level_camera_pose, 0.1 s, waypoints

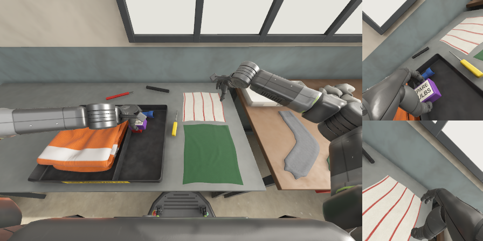R 211 430 510, 0 100 10, 1 -10 100, 73, tips 15 3 124, 24 90 125, 6 91 125, -10 40 66, -22 39 60. L -203 455 332, 1 100 6, -4 6 -100, 44, tips 16 -16 125, 24 -75 125, 6 -74 126, -10 -43 56, -22 -41 51. Base. Head 0 50. Camera 562, 0 80 60, 100 0 0
R553608377500600510501490600073t500500500i500500500m500500500r500500500l500500500 L449614333501600506496506400044t500500500i500500500m500500500r500500500l500500500 B500500500 E500500

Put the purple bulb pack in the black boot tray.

L445621324500600506495506400029t501488499i499505499m500507498l501500500 B500499500 E503499
